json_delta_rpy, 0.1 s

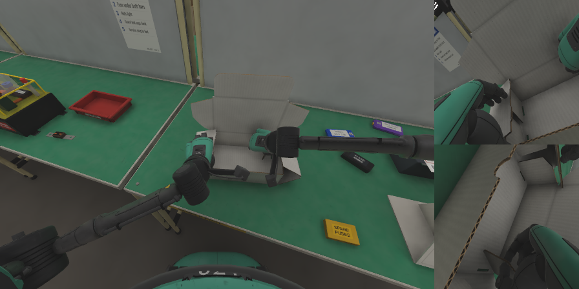R 484 -180 48, 39 -53 -75, 52 80 -29, 0, tips 20 36 106, 19 51 107, 6 45 63, -10 43 56, -22 42 51. L 425 25 88, 35 -8 -93, -94 -5 -35, 90, tips 15 6 124, 21 -99 125, 4 -99 126, -13 -99 122, -28 -98 106. Base. Head 0 46. Camera 116 1 529, 63 0 -77, 0 -100 0

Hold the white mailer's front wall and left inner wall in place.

{"left": {"grip": 0.91}}
